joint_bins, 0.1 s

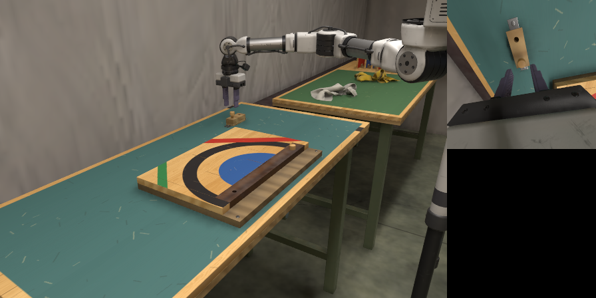R joints 32 93 -94 59 -85 88 -64, 899 -35 89, -1 0 -100, -100 0 1, 36. Torso joints 688. Base. Camera 83 1119 488, 55 -74 -39, -81 -59 -3

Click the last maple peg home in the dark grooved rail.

128 128 128 128 128 128 128 84 128 128 128 128
